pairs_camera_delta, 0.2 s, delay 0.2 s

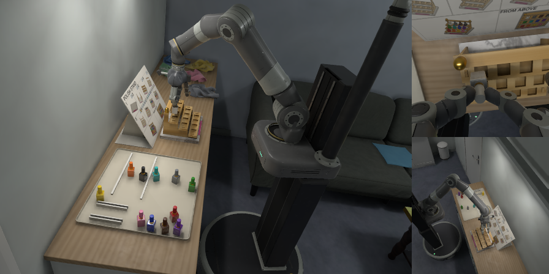R -152 -185 1452, -12 79 60, 23 -56 79, 10, tips 0 -18 175, 30 98 176, 0 15 177, -30 98 176. Base. Camera 1687, 13 -81 -57

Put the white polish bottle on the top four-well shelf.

position x=-2 y=+15 z=+19 rotation rx=+0.4 ry=+0.6 rz=+0.6 grip=-10 thumb thumb_x=+0 thumb_y=+9 thumb_z=-3 index index_x=+0 index_y=+0 index_z=+0 middle middle_x=+0 middle_y=-14 middle_z=-6 ring ring_x=+0 ring_y=+0 ring_z=+0 | base forward=+0 left=+0 turn_left=+0.0
